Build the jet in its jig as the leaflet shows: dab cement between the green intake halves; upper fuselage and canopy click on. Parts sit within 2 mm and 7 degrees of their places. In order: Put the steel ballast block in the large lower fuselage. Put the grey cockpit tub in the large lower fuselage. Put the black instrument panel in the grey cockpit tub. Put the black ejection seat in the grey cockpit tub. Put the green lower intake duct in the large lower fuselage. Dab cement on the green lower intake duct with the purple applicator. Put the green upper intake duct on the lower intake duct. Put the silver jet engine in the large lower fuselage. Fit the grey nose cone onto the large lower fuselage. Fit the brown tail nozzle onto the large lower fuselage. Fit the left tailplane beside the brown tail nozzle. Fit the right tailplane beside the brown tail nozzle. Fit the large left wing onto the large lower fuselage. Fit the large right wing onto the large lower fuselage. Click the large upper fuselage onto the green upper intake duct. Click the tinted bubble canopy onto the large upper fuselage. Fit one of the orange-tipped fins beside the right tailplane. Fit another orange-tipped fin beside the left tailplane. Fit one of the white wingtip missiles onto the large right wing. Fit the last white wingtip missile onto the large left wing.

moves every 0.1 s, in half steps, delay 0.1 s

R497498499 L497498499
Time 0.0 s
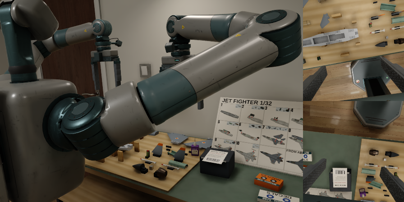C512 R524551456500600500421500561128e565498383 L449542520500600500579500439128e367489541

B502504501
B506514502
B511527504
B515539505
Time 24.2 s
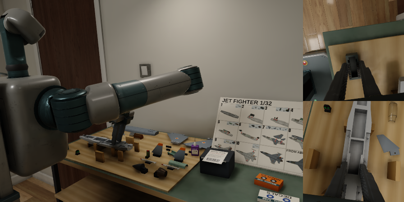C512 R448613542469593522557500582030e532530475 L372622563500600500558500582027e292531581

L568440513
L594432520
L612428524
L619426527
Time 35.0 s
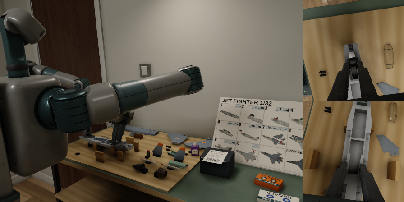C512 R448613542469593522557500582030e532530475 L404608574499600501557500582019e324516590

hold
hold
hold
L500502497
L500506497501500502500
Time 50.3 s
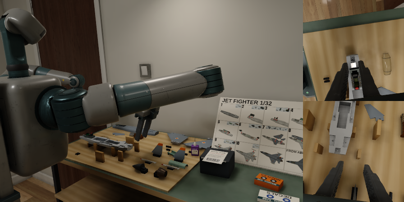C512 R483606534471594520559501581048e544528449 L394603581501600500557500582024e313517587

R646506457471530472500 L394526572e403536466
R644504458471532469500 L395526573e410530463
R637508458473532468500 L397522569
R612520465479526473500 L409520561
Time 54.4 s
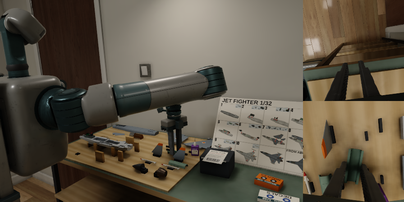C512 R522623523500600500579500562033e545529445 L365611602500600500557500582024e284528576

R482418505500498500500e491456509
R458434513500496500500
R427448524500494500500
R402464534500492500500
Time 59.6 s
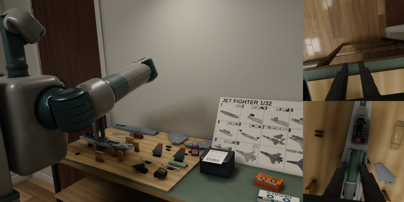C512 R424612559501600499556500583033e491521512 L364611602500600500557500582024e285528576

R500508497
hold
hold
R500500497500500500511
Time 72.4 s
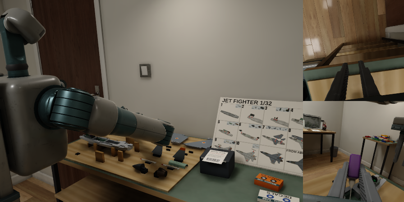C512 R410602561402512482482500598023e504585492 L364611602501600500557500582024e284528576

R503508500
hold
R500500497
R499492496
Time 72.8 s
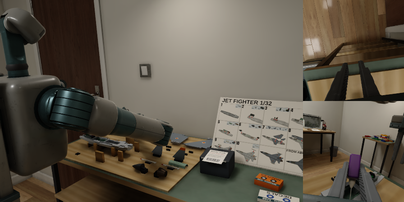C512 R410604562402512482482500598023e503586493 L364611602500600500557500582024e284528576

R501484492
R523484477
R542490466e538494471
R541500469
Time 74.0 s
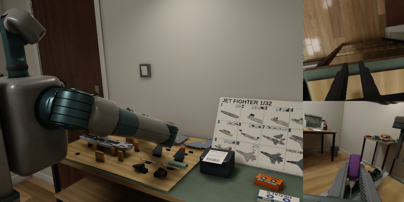C512 R416604557402512482482500598023e509585489 L364611602501600500557500582024e284528576

R499472496
R499478496
hold
hold
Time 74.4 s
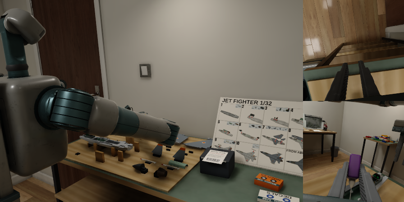C512 R416600557402513482482500598023e510584488 L364611602501600500557500582024e284528576

R500496497
hold
hold
R528502488497498485500
R560508478493498466500
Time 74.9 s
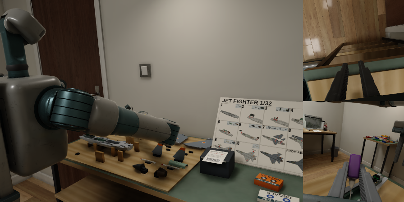C512 R416599557402513482482500598023e510584488 L364611602501600500557500582024e284528576

R599514467491496445500
R626520461490496429500e569372484
R643520456489496422500e565354484
R649518455489498418500
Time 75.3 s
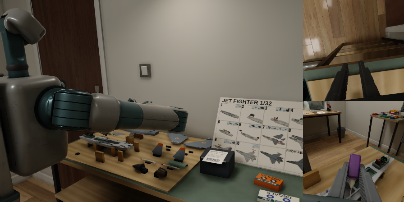C512 R433602552412542479482511598023e519570486 L365611602500600500557500582024e284528576

R650518453489500418500
R655516453489500415500
R656514454490502416500
R659512455492502415500e509388489
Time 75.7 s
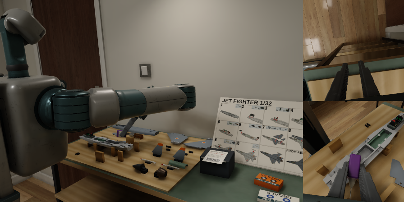C512 R458606544441577475491524597023e528547482 L364611602501600500557500582024e284528576

R658510453492502415500e504396488
R660506454494504414500e497404492
R660504454495504416500e494416492
R660504457498504416500e489428498
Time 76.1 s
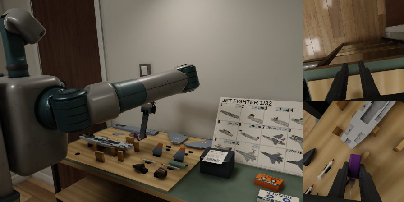C512 R485608537483595472507529595023e530529479 L364611602501600500557500582024e284528576

R657510456498504416500
R656518457500504417500
R653528457502502418500
R651532458502502418500
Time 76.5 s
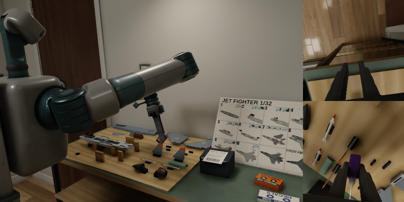C512 R512610530528592472522523595023e529518478 L364611602501600500557500582024e284528576

R647532458503502420500
R643530461504500422500
R625526466505500431500e485530530
R601522471504498443500
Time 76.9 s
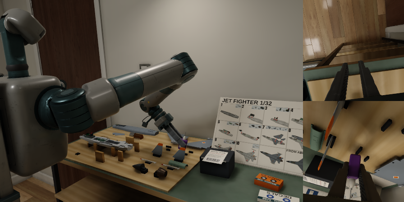C512 R537615524565570472531508595023e527519480 L364611602501600500557500582024e284528576

R562512481502498462500
R529506489
hold
hold
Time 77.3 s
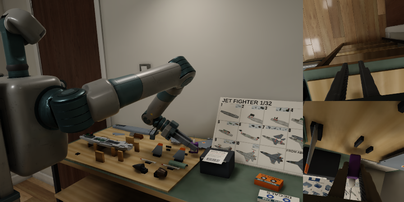C512 R547617521579555474531500595023e525522483 L364611602501600500557500582024e284528576

hold
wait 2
R500502497
hold
hold
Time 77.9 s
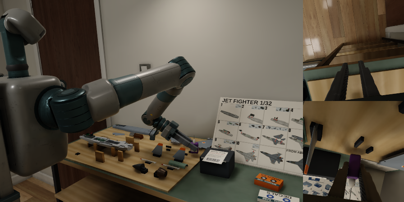C512 R547618521579555474531500595023e525523484 L364611602501600500557500582024e284528576

hold
hold
R499508498
R499516498
R499520498
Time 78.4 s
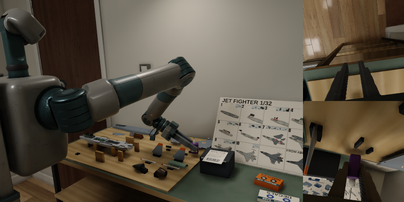C512 R547618521579555474531500595023e525523484 L364611602501600500557500582024e284528576

R500516497
R500510497
hold
hold
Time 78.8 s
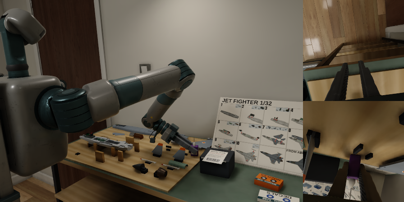C512 R547621521579555474531500595023e525526484 L364611602501600500557500582024e284528576

hold
R500500497503500500511
hold
hold
R500498497500500500500
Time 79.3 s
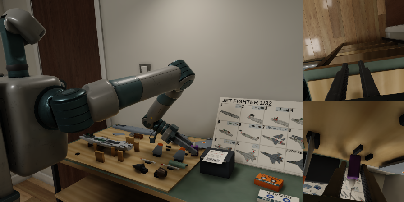C512 R547622521579555474531500595034e525526484 L364611602501600500557500582024e284528576

R499494498
R499486498
R499470498
R500452497
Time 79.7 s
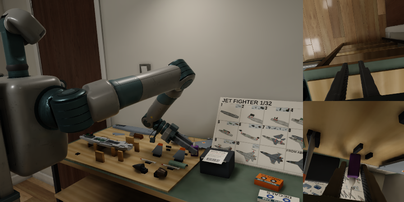C512 R547621521579555474531500595034e525525484 L364611602501600500557500582024e284528576

R500432497
R500412497
R500410497
R503418498
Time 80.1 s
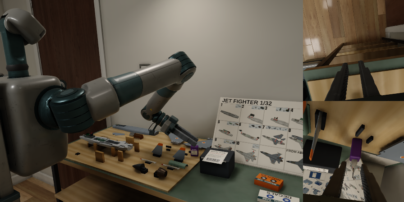C512 R547609521579556474531500595034e526518481 L364611602501600500557500582024e284528576

R502442496
R502466499
hold
hold
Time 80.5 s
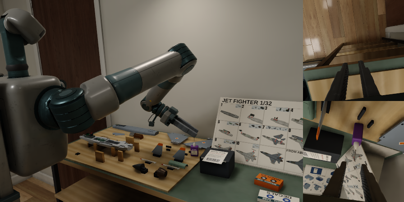C512 R547600521579556474531500595034e526511478 L364611602501600500557500582024e284528576

hold
R492502486509502513497
R483506473518504526500
R472510456531508544500
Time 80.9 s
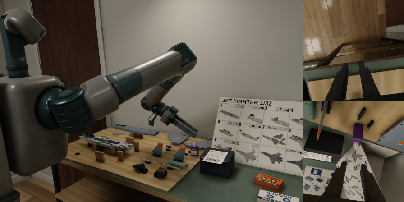C512 R547600520577559475532499595031e526510477 L364611602501600500557500582024e284528576

R464512445537512557500
R458510439540516565500e570498339
R453510440538518569500
R449508441536518570500
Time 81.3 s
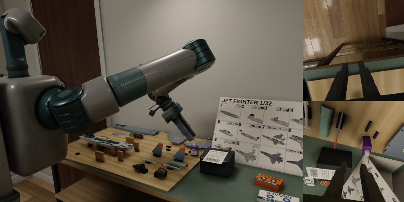C512 R541602511553584485540491591031e537508456 L365610601501600500557500582024e284528576

R449506441536520572500
R450502442533520572500
R451502444531520569500
R458508454524516559500
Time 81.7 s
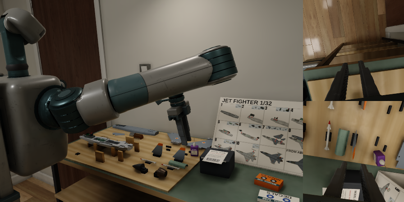C512 R532603502513599500554492584031e546514426 L365611602501600500557500582024e284528576

R466522462518514546500
R480548478511508529500e503542452
R488572486504504517500e504536485
R495582493503502508500e504530502
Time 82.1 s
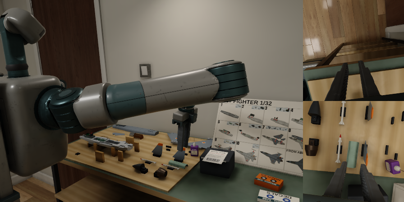C512 R527608496488599510561499579031e547523407 L365610601500600500557500582024e284528576

R498576497
R498552497
hold
hold
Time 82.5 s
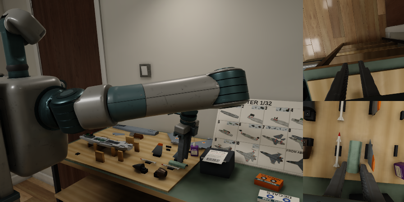C512 R527620496486598511561500579031e548528407 L365610602500600500557500582024e284528576

hold
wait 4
R500496500
hold
hold
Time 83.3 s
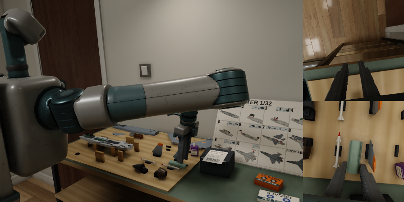C512 R527620496486598511561499579031e548528408 L365610602500600500557500582024e284528576

hold
R499512498500498500500
R496526498
R496532498497498500500
R497528500
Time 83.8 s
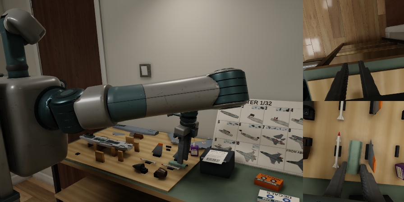C512 R527622496486598511561500579031e548529408 L365610601500600500557500582024e284528576

hold
hold
R499500498
hold
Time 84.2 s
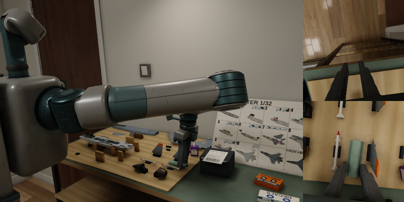C512 R526626496486599510561500580031e548530410 L365610602500600500557500582024e284528576

hold
R499498498502500499495
hold
R500498497500500500495
hold
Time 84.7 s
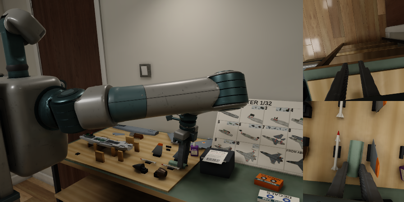C512 R526626496487599510561500580026e548530410 L365610602500600500557500582024e284528576

R499492498500500500495
R499480498
R499456498
R499426498e496468491
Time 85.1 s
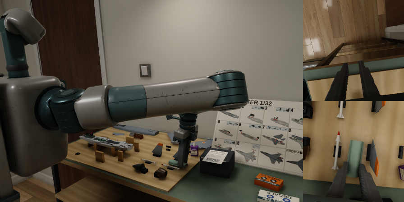C512 R526624496487599510561500580026e548530409 L365611602500600500557500582024e284528576

R497404500
R494396502
R480412509
R460438523
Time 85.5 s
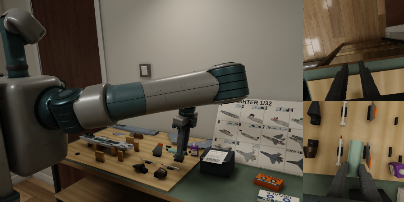C512 R526609496487599511561499580026e548525407 L365610601500600500557500582024e284528576

R434464539
R409484554e499472586
R389494565501498502500e496472606
R381498571e491470616
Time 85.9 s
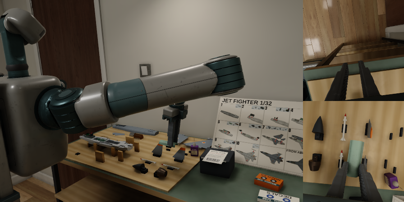C512 R515603503487599510561500580026e547520414 L365610602500600500557500582024e285528576

R380500572501498502500e483474626
R378500570501498502500e475474632
R378500570
R380498572501498502500
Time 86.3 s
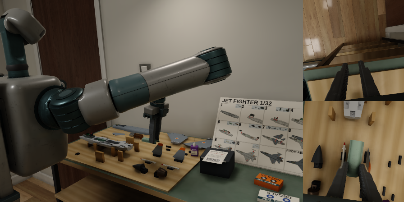C512 R494603516487599510560500580026e545515435 L365611602500600500557500582024e284528576

R380498572
R380498572501498502500
R378500570e438488631
R380500569501498502500e430488627
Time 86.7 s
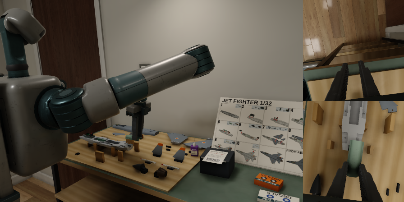C512 R474603528486599509559500581026e538512458 L364611602500600500557500582024e284528576

R380500569
R381500571503498500500
R381500571503498500500
R381500571
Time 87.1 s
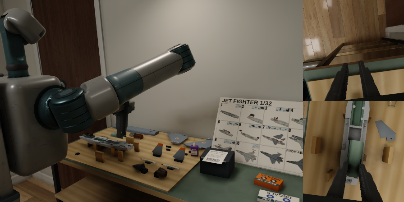C512 R453604541486599509558500581026e525510479 L364611602500600500557500582024e284528576

R386500567500498500500e406506600
R393502563e408506589
R411512550e423512571
R436528535503498500500e445522551
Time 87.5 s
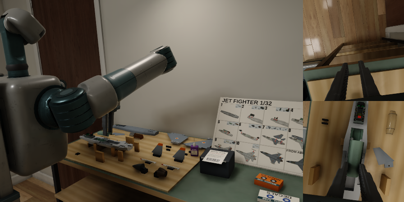C512 R434604553487599509557501582026e510511496 L364611602500600500557500582024e284528576

R465532520
R486522508
hold
hold
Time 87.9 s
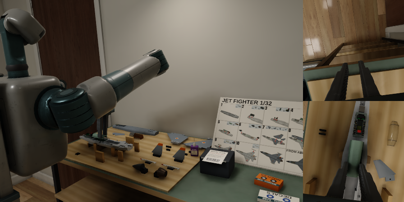C512 R428609556486599509557500582026e503514503 L365611602500600500557500582024e285528576

hold
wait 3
R502498496
hold
hold
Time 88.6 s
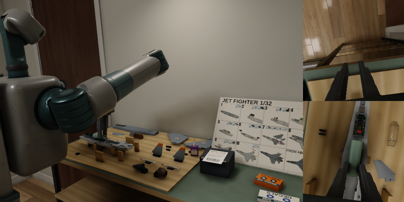C512 R428609556486599510556500583026e503514503 L364611602501600500557500582024e284528576

hold
R500504497503500505500
R500508497506500508500
R502510496
R503508498503500505500
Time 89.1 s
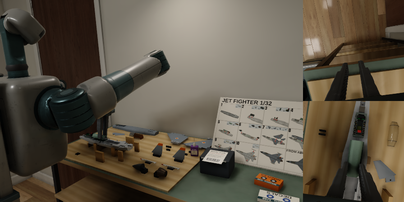C512 R428610556484598511556500583026e504515502 L364611602501600500557500582024e284528576

R502506499
R499506498
R499506498
R500504497
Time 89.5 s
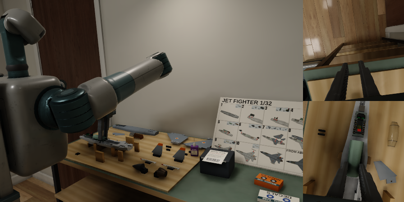C512 R428611556482598512556500583026e506517501 L364611602501600500557500582024e284528576

R502504496
hold
R502500496499500498500
R502500496498500497500
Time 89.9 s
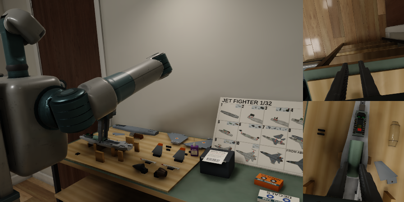C512 R428612556482598512556500583026e506517502 L364611602501600500557500582024e284528576

R500500497497500495500
R500502497495500493500
hold
hold
